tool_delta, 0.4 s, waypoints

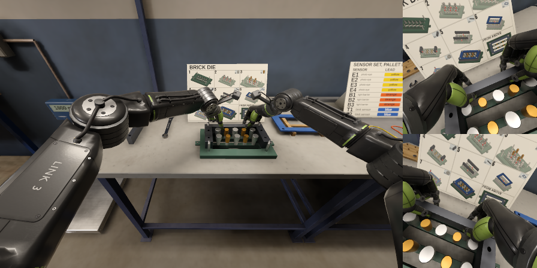R 203 385 543, -35 94 0, 0 0 100, 7, tips 15 31 124, 15 62 125, 7 45 62, -10 43 56, -22 41 51. L 94 385 543, 33 94 0, 0 0 -100, 6, tips 15 -33 124, 15 -62 125, 6 -45 63, -10 -43 56, -22 -42 51. Base. Camera 441, 0 62 78, 100 0 0

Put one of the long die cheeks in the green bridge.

R500499502500500500493t500499500i500501500r500500500l500500500 L500501502500500500494t500501500i500499500m500500500r500500500l501501500 B500500500
